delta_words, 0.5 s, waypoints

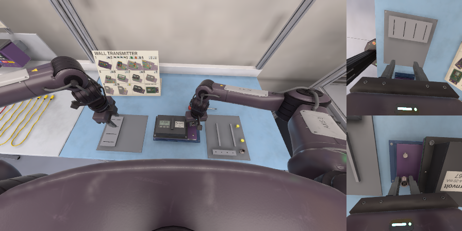R 124 641 304, 0 100 0, -100 0 -8, 25. L -287 508 262, 1 100 0, -1 0 100, 50. Base. Head 0 60. Camera 692, 0 87 49, 100 0 0

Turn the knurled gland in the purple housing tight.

R right 1 down 1 near 1 tipaway 0 open 15 L right 1 B500500500
